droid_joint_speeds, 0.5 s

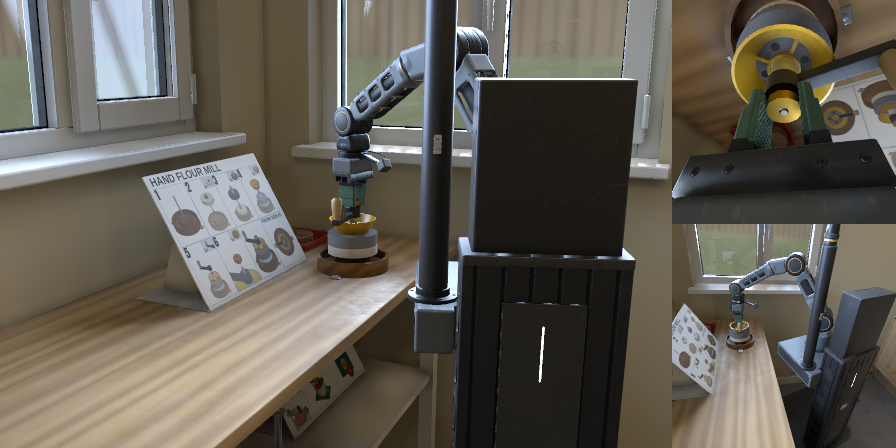R joints -48 27 96 0 57 166, 382 352 948, 0 0 -100, -88 48 0, 29. Torso joints 463. Base. Camera -1286 193 1274, 97 12 -22, 12 -99 0

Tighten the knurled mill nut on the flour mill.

[0.00, 0.00, 0.00, 0.00, 0.00, -0.17, 0.53, 0.000, 0.000, 0.000, 0.000]
